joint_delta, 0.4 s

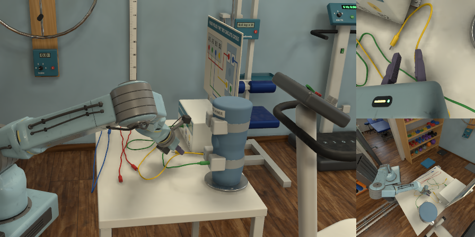R joints 89 65 67 116 -142 47 -105, 502 -391 46, 61 -37 -71, -53 -85 -2, 32. Torso joints 527. Base. Camera -817 -719 673, 91 23 -35, 26 -96 4

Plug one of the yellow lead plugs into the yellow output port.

R500500500500501499499468 B500500500
